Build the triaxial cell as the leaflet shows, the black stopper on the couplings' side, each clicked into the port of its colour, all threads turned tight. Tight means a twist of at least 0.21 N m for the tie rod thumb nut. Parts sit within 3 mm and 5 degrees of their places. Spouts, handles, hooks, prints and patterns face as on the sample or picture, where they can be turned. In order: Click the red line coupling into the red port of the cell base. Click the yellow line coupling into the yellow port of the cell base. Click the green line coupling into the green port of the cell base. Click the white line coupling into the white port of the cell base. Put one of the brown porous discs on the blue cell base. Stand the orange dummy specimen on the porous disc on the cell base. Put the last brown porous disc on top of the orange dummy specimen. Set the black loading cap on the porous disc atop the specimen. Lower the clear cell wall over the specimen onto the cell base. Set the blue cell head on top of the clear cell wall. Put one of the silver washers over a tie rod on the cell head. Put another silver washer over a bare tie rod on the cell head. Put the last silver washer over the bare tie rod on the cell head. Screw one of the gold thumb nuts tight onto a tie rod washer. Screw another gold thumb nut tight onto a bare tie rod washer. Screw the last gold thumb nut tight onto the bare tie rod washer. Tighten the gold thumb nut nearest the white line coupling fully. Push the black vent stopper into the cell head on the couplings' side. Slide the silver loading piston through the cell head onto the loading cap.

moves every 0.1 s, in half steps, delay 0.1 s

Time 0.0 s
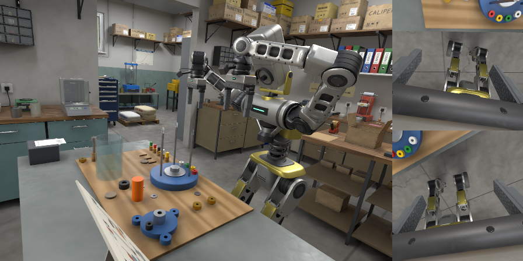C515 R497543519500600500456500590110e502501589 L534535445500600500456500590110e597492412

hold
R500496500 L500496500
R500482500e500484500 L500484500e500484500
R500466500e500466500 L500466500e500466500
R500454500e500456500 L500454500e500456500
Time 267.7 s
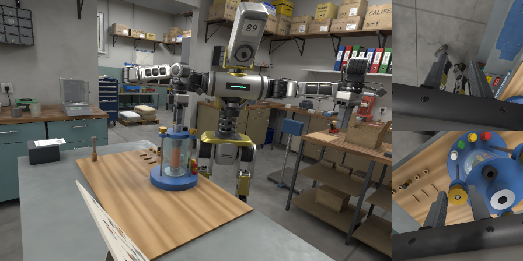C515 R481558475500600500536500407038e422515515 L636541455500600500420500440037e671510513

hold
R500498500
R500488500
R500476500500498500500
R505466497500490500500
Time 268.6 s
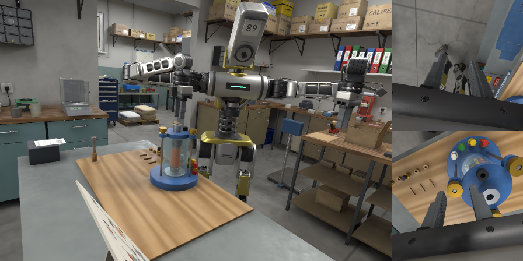C515 R484549474500600500555500416026e424513511 L636541455500600500420500440037e671510513

R519500494500462500500
R519502494500462500500
R519504494500464500500
R515504494500472500500
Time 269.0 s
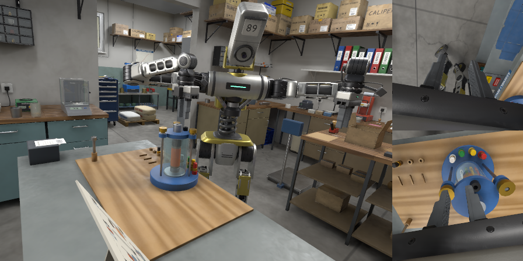C515 R488549473500600500576500435026e427513506 L636541455500600500420500440037e671510513

R510504497500480500500
hold
R502500499
hold
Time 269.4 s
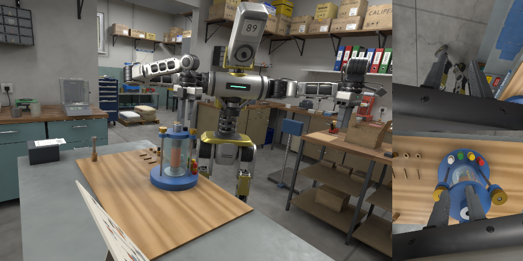C515 R489550472500600500581500442026e428513504 L636541455500600500420500440037e671510513

R500500500500500500500
B500500499
B500500492
B500500480
B500500465
L497500499 B500500452
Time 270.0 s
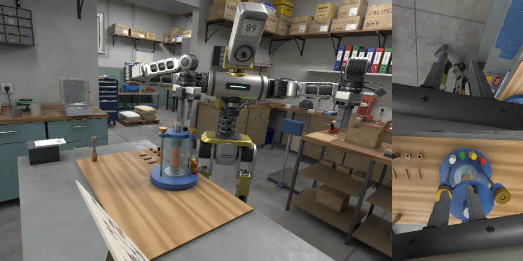C515 R486550474500600500579500439026e425513511 L632541451500600500418500443037e669510506

R498500501 B500500441
R498500501 L497500499 B500500433
R498500501 B500500428
B500500426
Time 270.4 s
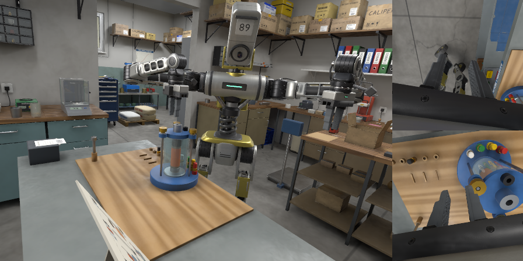C515 R472550487500600500567500425026e419513536 L611541437500600500409500459037e657510483

B500500428
L500500500 B500500433
B500500440
B500500450
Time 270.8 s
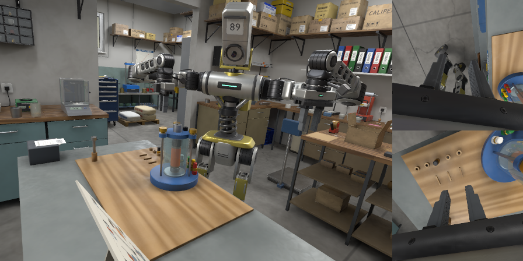C515 R460550504500600500549500413026e418513563 L585541427500600500402500479037e640510462

B500500463
L502500499 B500500477
R502500499
R501500497 L504500500
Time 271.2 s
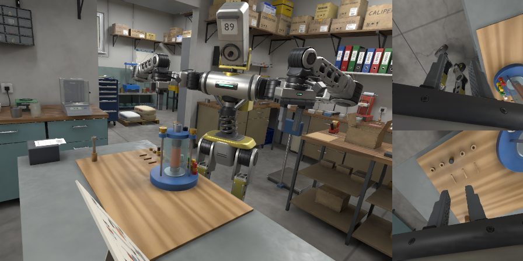C515 R455550513500600500541500409026e419513573 L572541424500600500401500489037e633510455

hold
hold
R500500500
hold
L500500500
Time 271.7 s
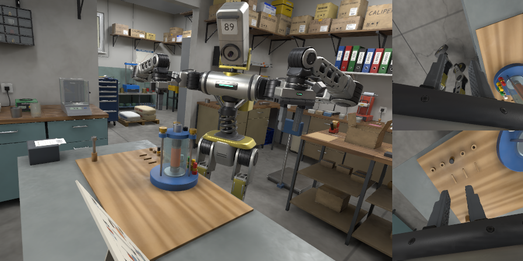C515 R456550513500600500541500409026e419513572 L573541424500600500401500489037e633510456

hold
hold
R501512502
R502526503
R501550506
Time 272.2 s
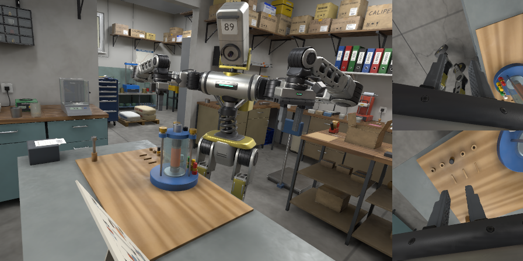C515 R456553513500600500541500409026e419514572 L573541424500600500401500489037e633510456

R501570509
R502590511
R503600512
R504604514500502500500
